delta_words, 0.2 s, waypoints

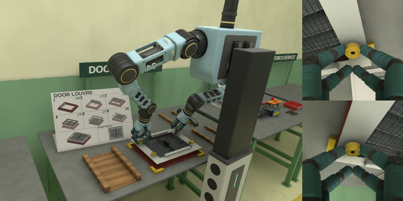R 195 619 1209, -37 90 22, -55 -2 -84, 19, tips 18 -17 130, 19 18 131, -19 7 127, -19 -8 128. L -6 623 1069, -10 97 24, -95 -2 -30, 19, tips 19 18 130, 19 -17 131, -19 -8 128, -19 8 128. Base. Camera 685, 3 35 94, 100 -9 0

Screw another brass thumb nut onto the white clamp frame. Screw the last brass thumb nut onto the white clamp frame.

R right 6 down 2 away 8 tipnear 7 cw 37 tipright 7 close 15t500510496i501481492m500494497r500506497 L right 10 down 2 away 4 tipnear 10 cw 34 tipright 2 close 15t500492497i501513495m500504498r500496498 B500500500
